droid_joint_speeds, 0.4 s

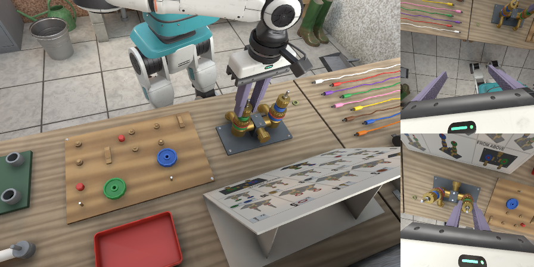R joints 103 24 -100 77 -77 88 -118, 536 -125 979, 0 0 -100, -19 -98 0, 31. L joints 144 50 -106 108 131 -105 59, 341 228 1179, 0 0 -100, 0 -100 0, 128. Torso joints 355. Base. Camera 771 -459 1429, -43 36 -83, 57 82 6

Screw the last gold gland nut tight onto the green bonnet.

[0.09, -0.02, -0.15, -0.01, 0.11, -0.08, 1.99, 1.00, 0.00, 0.00, 0.00, 0.00, 0.00, 0.00, 0.00, 0.00, 0.000, 0.000, 0.000, 0.000]
